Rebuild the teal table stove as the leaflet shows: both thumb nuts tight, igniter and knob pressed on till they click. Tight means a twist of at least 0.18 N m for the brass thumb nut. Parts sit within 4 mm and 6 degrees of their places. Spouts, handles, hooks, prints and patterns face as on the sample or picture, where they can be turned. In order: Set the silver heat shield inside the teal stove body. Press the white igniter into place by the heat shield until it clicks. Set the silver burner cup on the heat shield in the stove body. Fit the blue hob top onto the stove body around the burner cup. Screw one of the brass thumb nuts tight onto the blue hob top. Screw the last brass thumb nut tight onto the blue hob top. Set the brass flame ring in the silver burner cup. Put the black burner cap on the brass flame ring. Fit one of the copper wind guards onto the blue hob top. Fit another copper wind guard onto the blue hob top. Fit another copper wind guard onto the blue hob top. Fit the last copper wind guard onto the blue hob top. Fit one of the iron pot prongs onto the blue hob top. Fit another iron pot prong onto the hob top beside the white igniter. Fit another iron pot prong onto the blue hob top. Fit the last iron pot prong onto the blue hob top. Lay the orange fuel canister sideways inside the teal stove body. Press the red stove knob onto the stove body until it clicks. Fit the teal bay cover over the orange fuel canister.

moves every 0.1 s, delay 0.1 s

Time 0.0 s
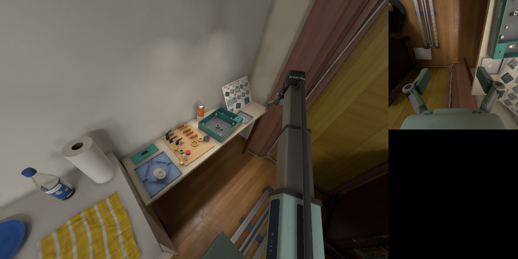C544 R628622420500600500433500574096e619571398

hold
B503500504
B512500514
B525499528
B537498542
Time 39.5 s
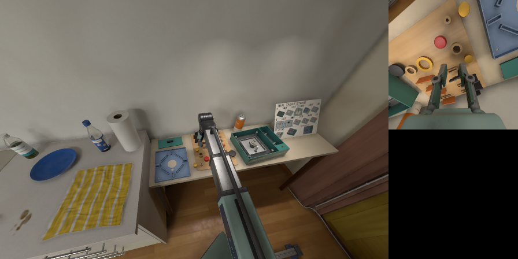C543 R510668391501600500404501529027e512613367

R436507491500509501500
R436507490500509501500
R435507490500509501500
R435507490500509500500
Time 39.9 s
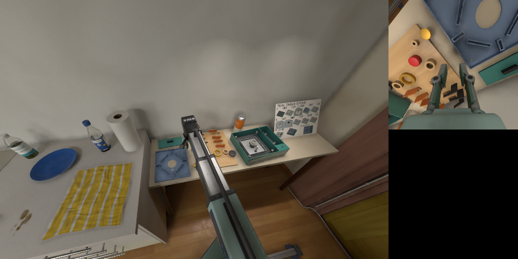C543 R487671388500600500408501540027e492615364

R435507490500509500500
R436508491501509500500
R439509491501508500500
R444510492500507500500
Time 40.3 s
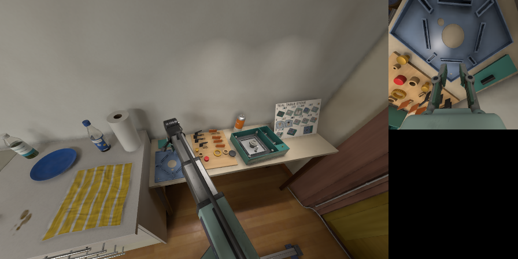C543 R463673384501600500413501550027e472618362

R456511493500506501500
R471511496500504501500
R485507497
hold
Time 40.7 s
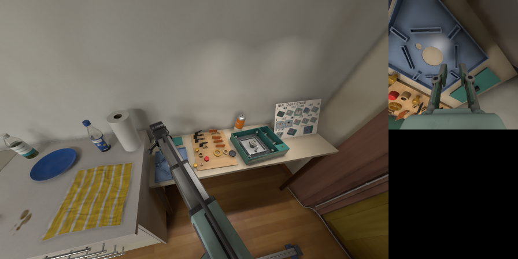C543 R449677382501600500417501556027e461621361

hold
R500500500
hold
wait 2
R500512501
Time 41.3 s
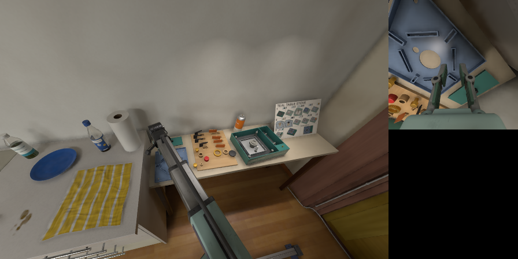C543 R448678382500600500417500556027e461621361

R499523502499501500500
R499531502
R499529501
R500519500
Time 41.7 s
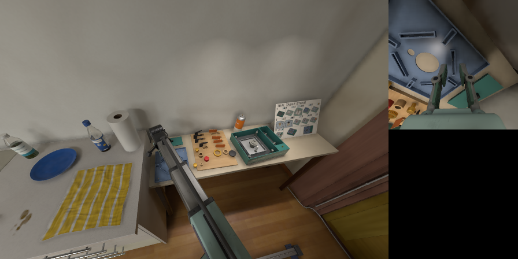C544 R448685383500600499417501556027e460629362

hold
hold
hold
R500500500500500500473
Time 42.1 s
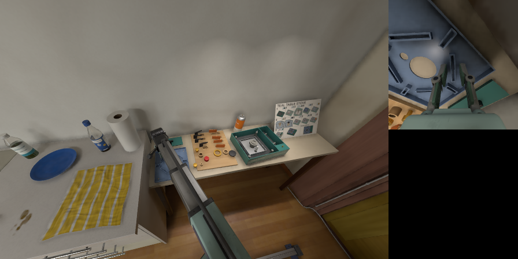C543 R448689383500600499417501556027e460631362

hold
hold
hold
hold
hold
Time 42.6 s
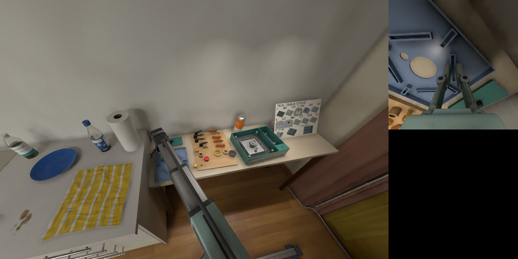C543 R448689383500600499417501556011e460631362

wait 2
R500496500501500502500
R500491500502500504500
R500482500505500508500
R501474499508500511500
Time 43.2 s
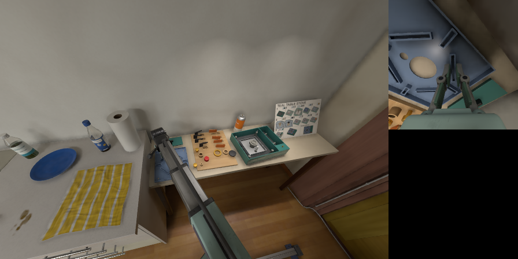C544 R448686383496600502417496556011e463629360

R503466496510499514500
R504462493511498516500
R504461490511497516500
R505463488511496516500
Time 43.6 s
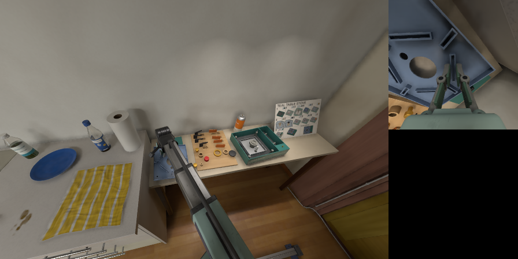C544 R449674381477596514419473552011e474620351

R507463487510496516500
R509464485509496517500
R511465484509495517500
R512467483510494517500
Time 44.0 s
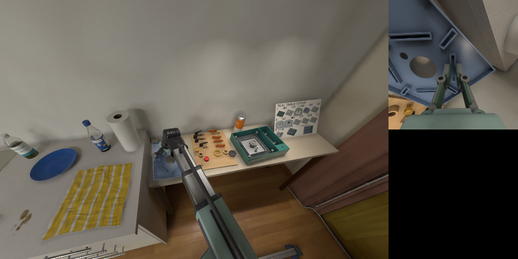C544 R451661375457587524424451543011e487613340

R515469482509494517500
R517470481509494517500
R520472481508494518500
R522473481508493518500
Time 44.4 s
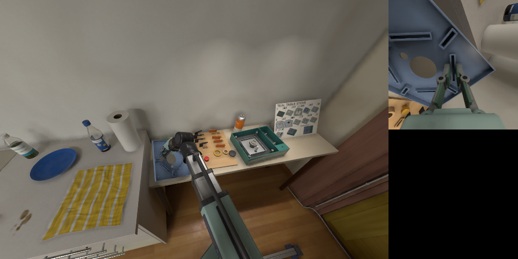C544 R457651369437572529435431531011e502612329

R524476481508493519500
R526477482508493518500
R528480483507494518500
R529482484507493518500
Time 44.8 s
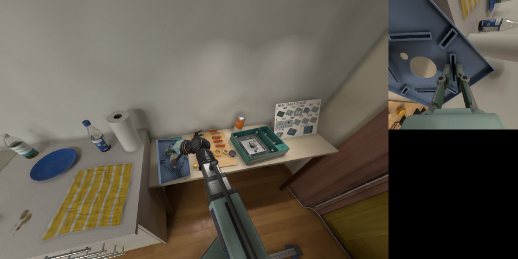C544 R466643362420553529450415518011e518614322

R530482485506493518500
R529482486505493517500
R524482489503495514500
R518483492503496511500
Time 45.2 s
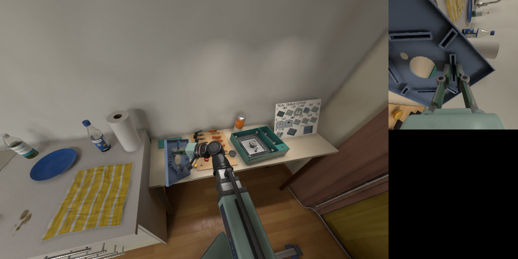C544 R477637357409533524468406509011e532619319

R511488496
R505494498501499503500
hold
hold
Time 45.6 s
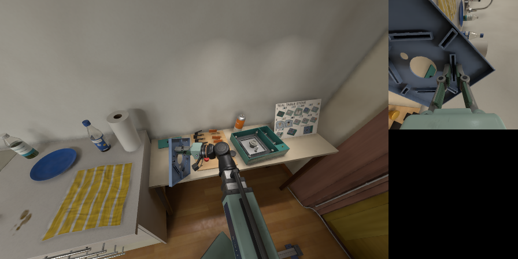C544 R479634356407528523473404507011e535619318

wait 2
R511497502
R524494506500501500500
R540490511500502500500
R551487514500503500500
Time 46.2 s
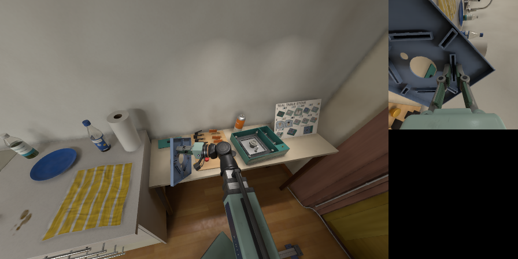C544 R484633358407528524473404507011e541618320

R558485515500503500500
R562485516500503500500
R562485516500503500500
R562485516500503501500
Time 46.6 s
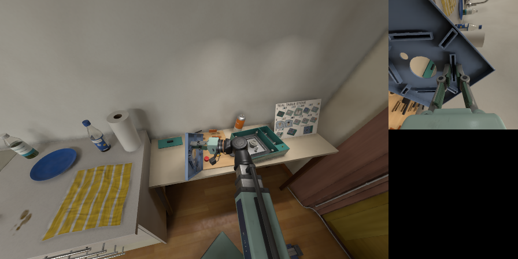C544 R505628363408528527473404509011e557613324

R562485516500504501500
R563485516500504501500
R563485516501504500500
R562485516501503500500
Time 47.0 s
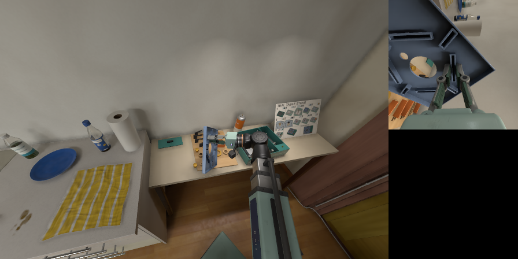C544 R527623369409528531474404510011e575609328

R562485516501503500500
R562485516500503500500
R562485517500503501500
R562485517501503501500
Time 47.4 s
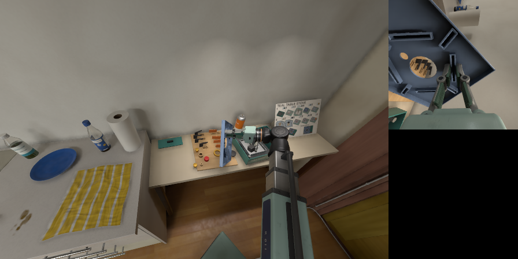C544 R549618374410528534474404510011e594605333

R562485517501503501500
R562485517501503500500
R562485517500504500500
R563485517500504500500
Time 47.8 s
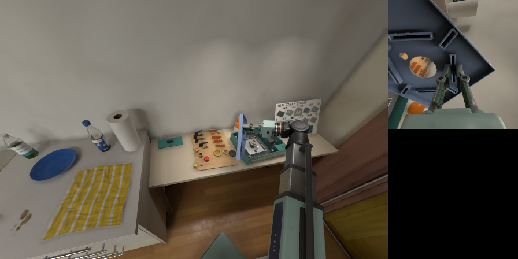C544 R572613380411527538475404511011e613601338

R563486516500504501500
R563487516500503501500
R562489516500503500500
R562492517500503500500
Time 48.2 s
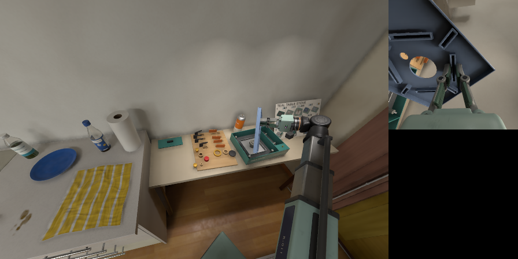C544 R594609386413527541476404512011e632597343

R563498517500504500500
R561505516
R555517514501503500500
R545528512500503500500
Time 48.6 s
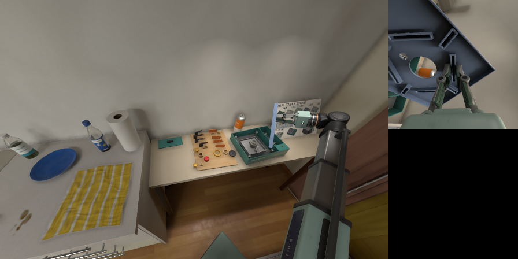C544 R617609392415527544476404513011e652598348

R529532507500503500500
R515529503
R504518500
R500508500
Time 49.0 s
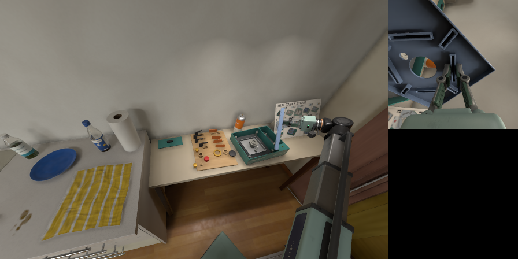C544 R627620395416527547477404513011e658607349

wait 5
R500498499
hold
hold
hold
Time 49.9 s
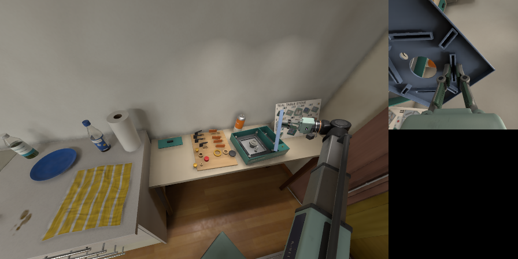C544 R627621395416527547476404513011e658607349

R497501502499501499500
R493504505498501496500
R487507509496500493500
R482509511495500490500
